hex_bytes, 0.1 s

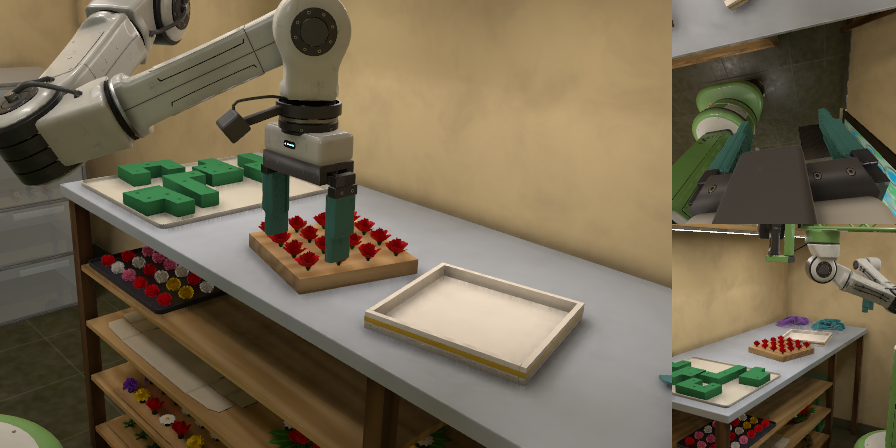R -23 269 719, 0 100 0, 68 0 -73, 94. Base. Camera 484, 1 33 94, 100 -4 0

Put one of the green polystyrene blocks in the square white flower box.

801800798800800800000800800800
